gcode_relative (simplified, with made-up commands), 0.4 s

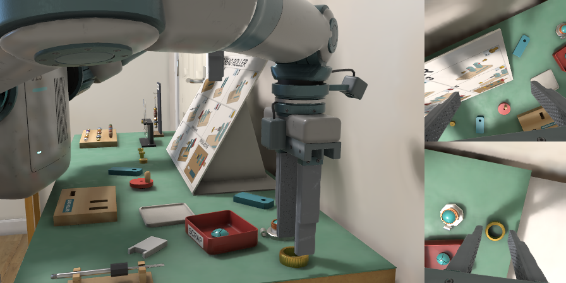R 550 -251 36, 0 0 -100, 30 -95 0, 47. L 434 87 235, 0 0 -100, 0 -100 0, 128. Camera 468 -824 275, -5 98 -19, 100 5 0

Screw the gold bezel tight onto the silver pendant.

T1 G91 G1 X0.2 Y-0.8 Z-15.5
